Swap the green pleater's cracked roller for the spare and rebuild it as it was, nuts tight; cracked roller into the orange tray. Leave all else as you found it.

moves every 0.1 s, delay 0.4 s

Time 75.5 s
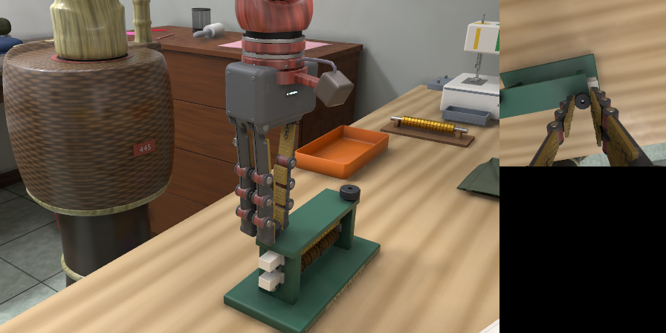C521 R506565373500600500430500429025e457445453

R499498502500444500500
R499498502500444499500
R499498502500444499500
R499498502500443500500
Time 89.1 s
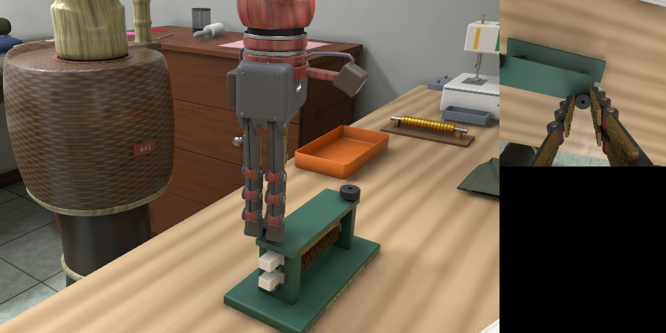C521 R506564373500600500477500403025e457445453

R499498501500443500500
R499498501500443500500
R499498501500443500500
R499498501500443500500
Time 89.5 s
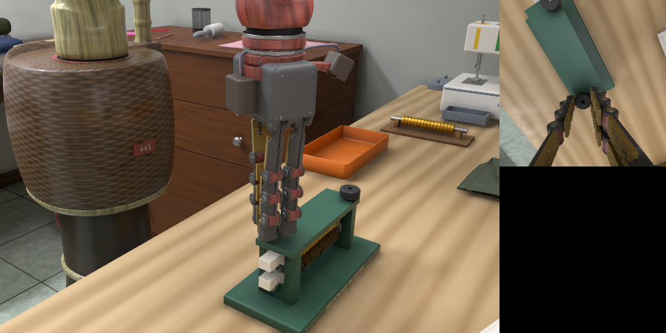C521 R506564373501600500556500417025e457445453

R499498501500444500500
R499498501500444500500
R499498501500444500500
R500498501500443500500
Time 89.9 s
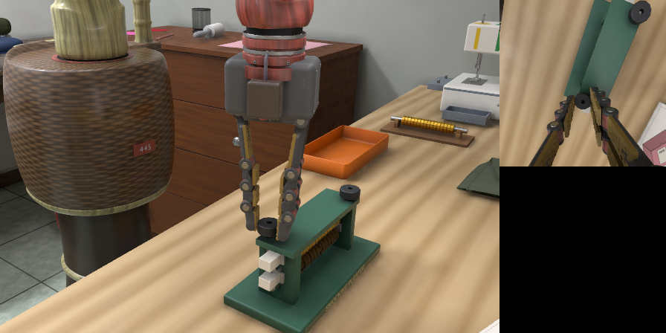C521 R506564373500600500599500487025e457445453

R500498501500443500500
R500498501500444500500
R500498502500444500500
R500498502500443500500
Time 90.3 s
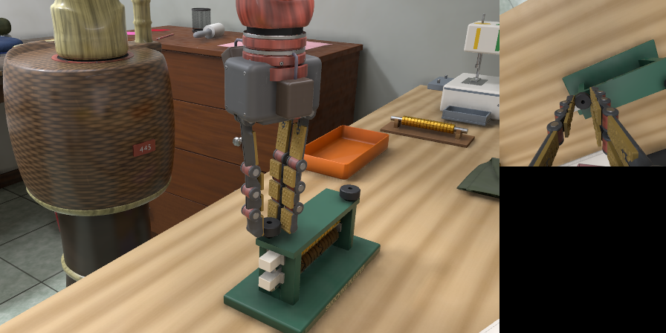C521 R506564373500600500577500564025e457445453

R500498502501443500500
R499498502501444500500
R499498502500444500500
R499498502500444500500
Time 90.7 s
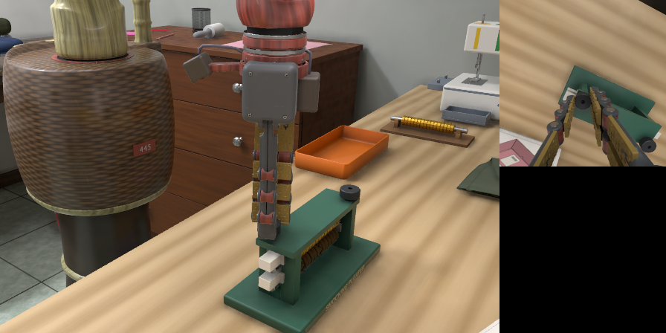C521 R506564373500600499504501600025e457445453

R499498502500443500500
R499498502500443500500
R499498502500444500500
R499498502500447500510
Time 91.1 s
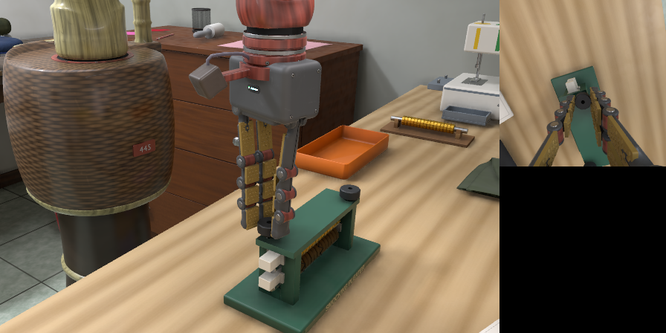C521 R506564373500600500429500570025e457445453

R499498502500465500500
R499498502500488500500
R499498502500517500500
R500497501500539500500
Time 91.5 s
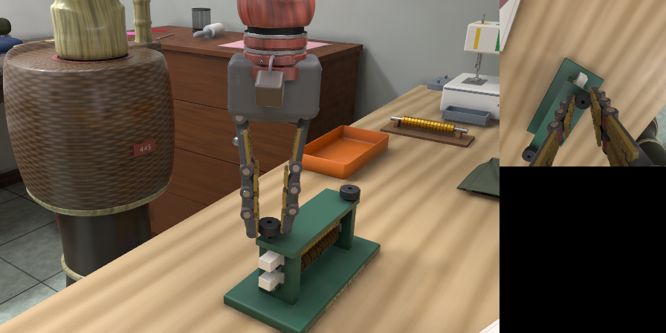C521 R507564373500600500400500494025e457445453

R500498501500550500500
R500498501500552500500
R500498501500552500500
R500498501500551500500
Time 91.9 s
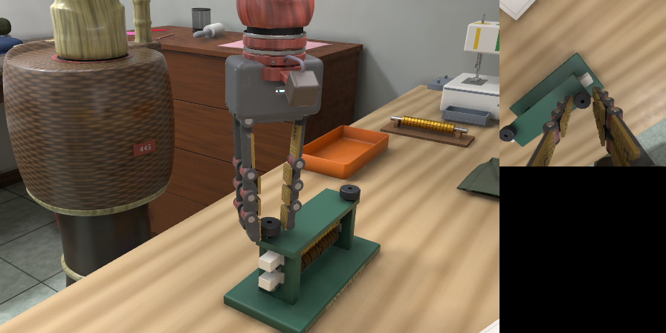C521 R506564373500600500403500474036e457445453

R499499502500551500500
R499498502499552500500
R500498501499552501500
R500498501500551501500
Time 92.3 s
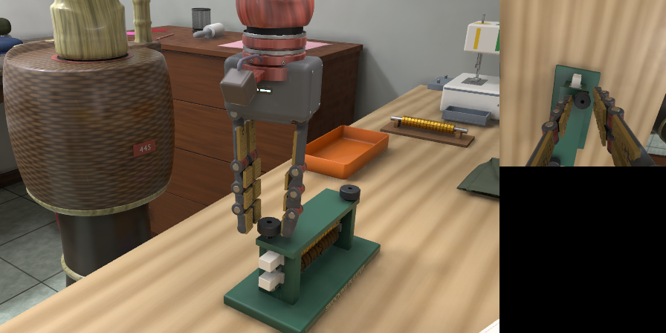C521 R506564373500600500412500547035e457445453

R500498502500551500500
R499498501500552500500
R499498502500552500500
R500498502500552500486
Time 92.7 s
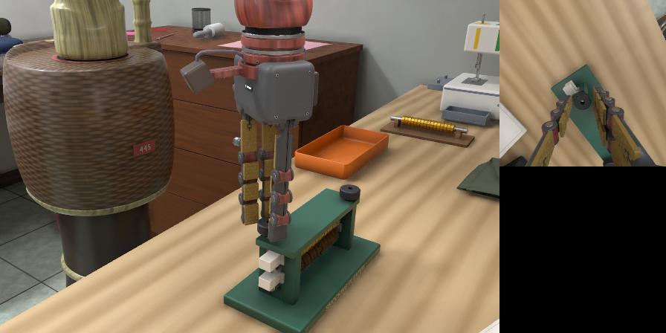C521 R506564373500600500468500595035e457445453

R500498502500552500500
R500498501500548500500
R499498501500530500500
R499498501500511500500
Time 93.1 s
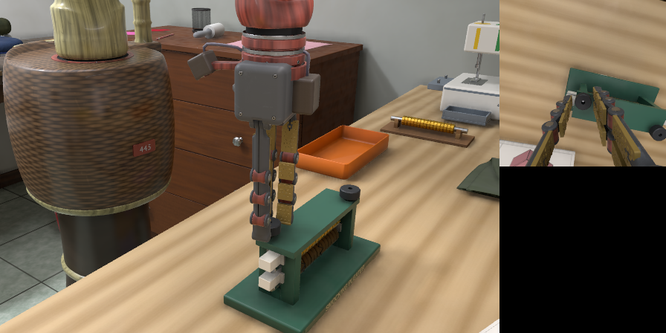C521 R506564373500600500543500590035e457445453

Re504501496
hold
R500498502499500500493
R500498502499500500504
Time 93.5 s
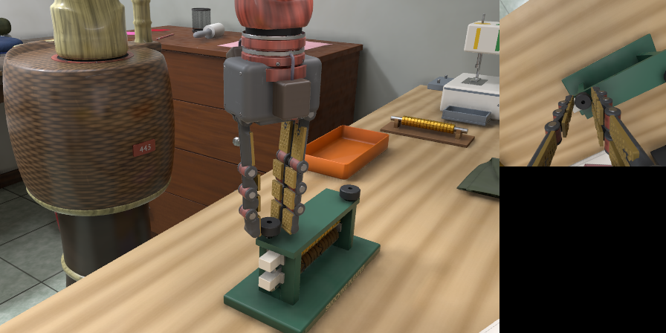C521 R506564373500600500588499547026e457445453

hold
hold
hold
hold
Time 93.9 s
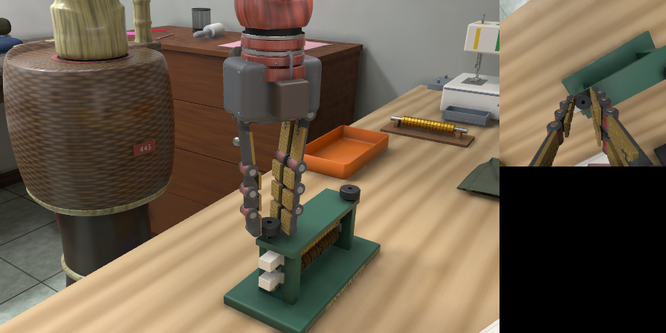C521 R506564373500600500589500546025e457445453

R499497502
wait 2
R500497502500479501500
R500497502500458500500
R500497502500449500500
R500497502500449500500
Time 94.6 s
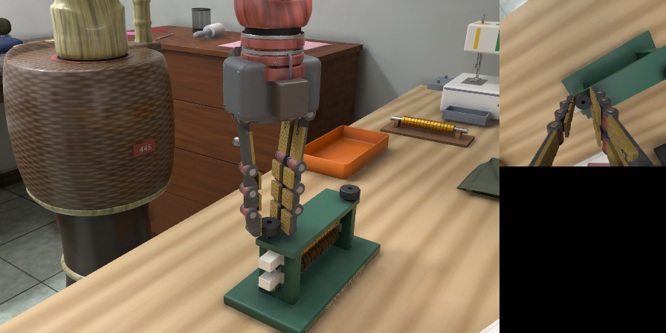C521 R506564373501600500589500546025e457444453

R500497502500449500500
R500497502500449500500
R500497503500449500500
R499497503500449500500
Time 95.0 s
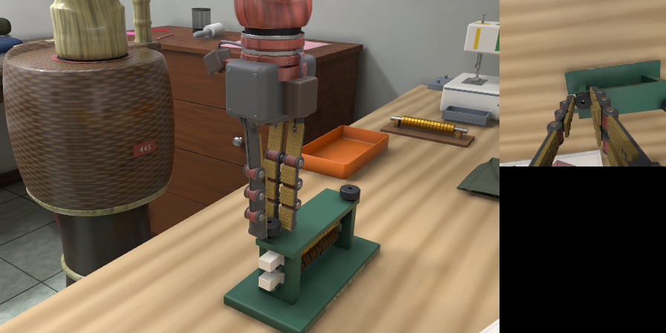C521 R506564373500600500557500582025e457444453

R499497503500449500500
R499497503500449500500
R499496503500448500500
R499496503500448500500
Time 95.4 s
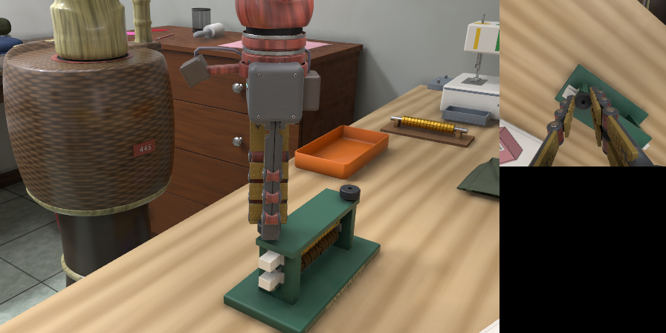C521 R506564373500600500486500599025e457444453

R499495503500449500500
R499497502501449500500
R499497502501449500500
R499497502500453500500
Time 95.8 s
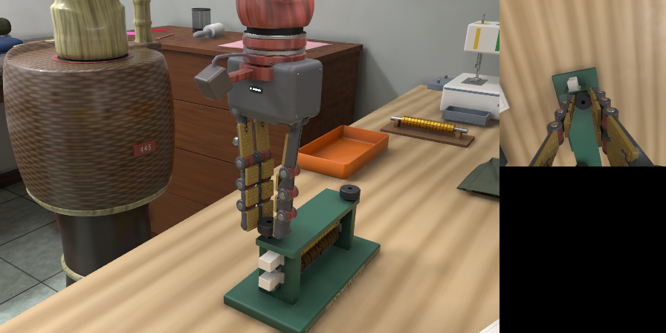C521 R506564373500600500421500562025e457444453

R499497502500470500500
hold
hold
R499498502
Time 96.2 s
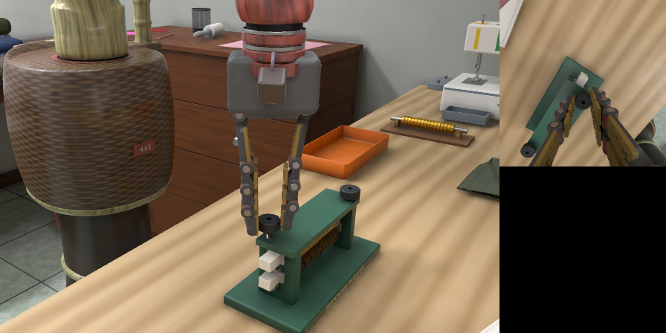C521 R506563373501600500400501491025e457444453

R499496502
R498486503500506501500
R495475504500515501500
R485471507499531501500
R473477511499546501500
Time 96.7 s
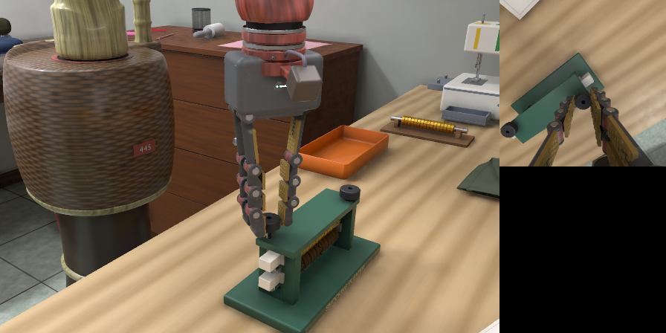C521 R506563373501600500406501465025e457444453

R465487513500553500500
R462494513500554500500
R461499515500554501500
R463502514500554501500
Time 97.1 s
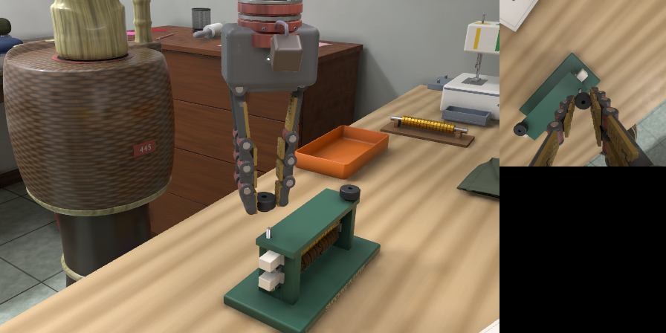C521 R504555375500600500401500488025e454438456

R468513513500554500500
R475524511500554500500
R483534508500554501500
R490537504500554501500
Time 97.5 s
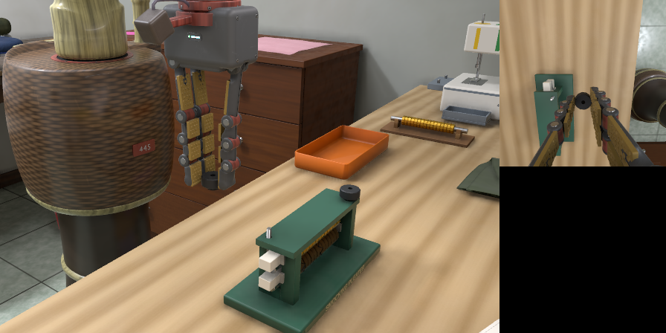C521 R488552380500600499422500562025e445429461

R494539503500554501500
R496538503499553500500
R497537503499546500500
R498533502499537500500
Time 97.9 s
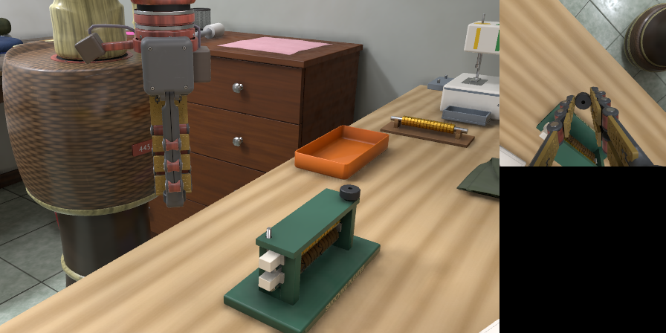C521 R477562384500600500490500599025e441429460

R499524502499521500500
R500515502499508500516
R500505502
hold
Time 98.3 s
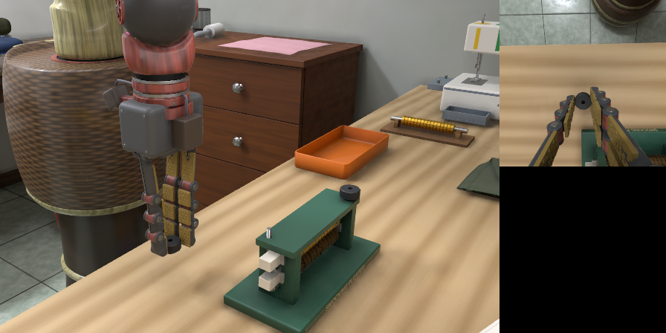C521 R475579384499600500561500579025e443438454

hold
hold
hold
hold
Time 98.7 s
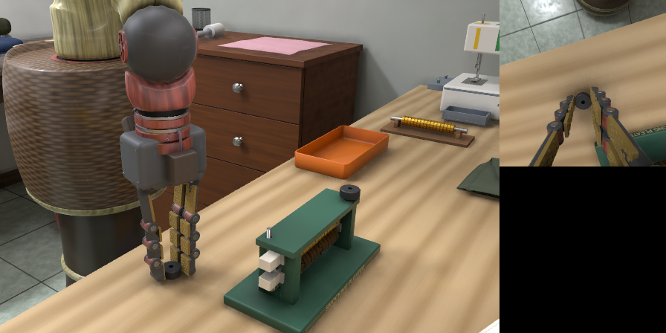C521 R475588385499600500575501566026e444443452

hold
R500484501500507500500
R502470501500516500500
R507456502499532499500
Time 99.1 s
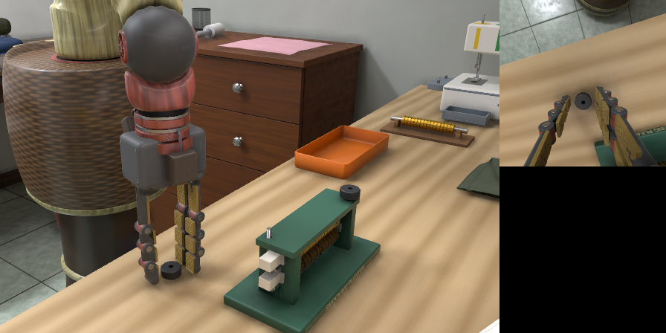C521 R475588385499600500575501566041e444443452

R513453506500546500500
R524455507500553500500
R534463509500555500500
R542472511500555500500
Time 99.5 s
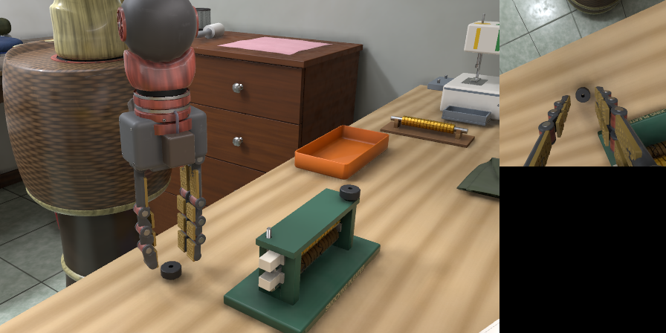C521 R475580385500600500585501553041e444439454

R546480512501555500500
R548489513501555500500
R550494513500555500500
R550497514499555500500
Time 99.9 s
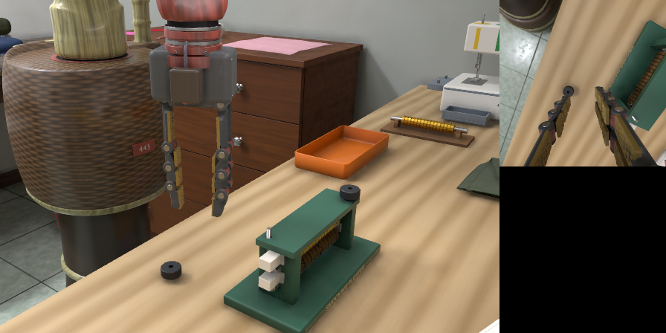C521 R487563388500600499598500478041e445430461

R550497514499555500500
R549498514500554499500
R548499513499552499500
R540498511499543499500
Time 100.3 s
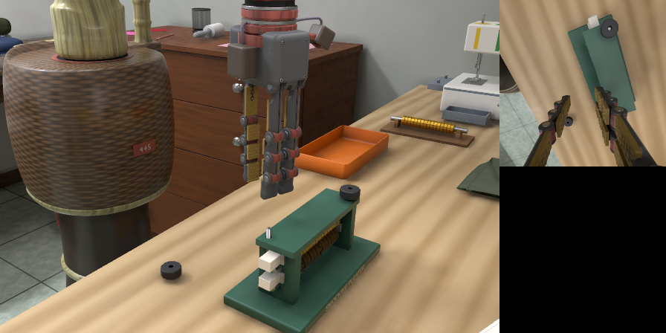C521 R508559393499600500551501414041e455432464

R529498508500532499500
R514498505500517499500
Re508504495
hold
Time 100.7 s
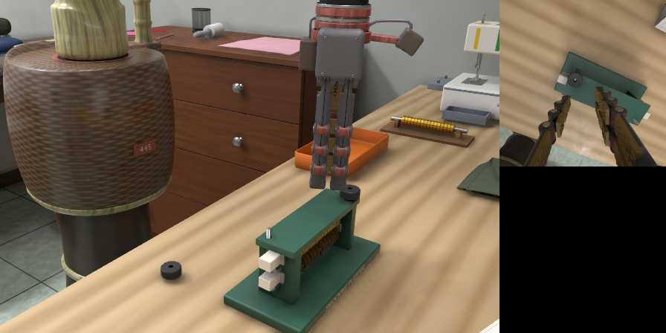C521 R529559398499600500477500403041e466437467

R498499500500500500500
hold
hold
hold
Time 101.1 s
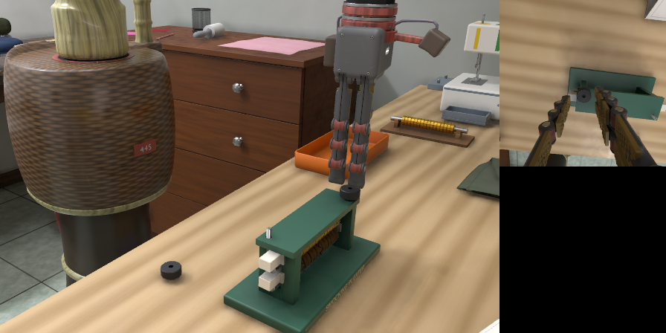C521 R535558400500600500457500410041e470439468

hold
R498498500
R498498499
hold
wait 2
